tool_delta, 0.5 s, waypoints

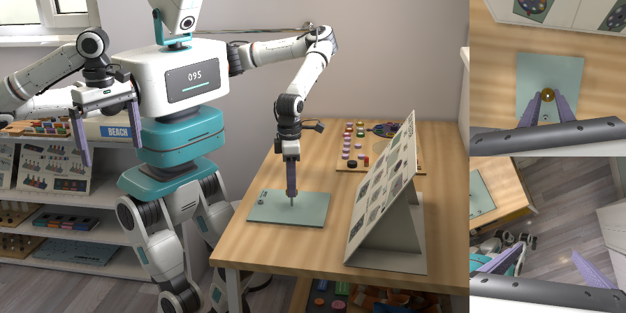R -324 443 1108, 0 100 0, -72 0 -69, 128. L 119 683 1316, 0 100 0, -5 0 -100, 34. Base. Camera 748, -3 40 92, 100 7 0

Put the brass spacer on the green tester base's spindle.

L500500537500500500491 B500500500
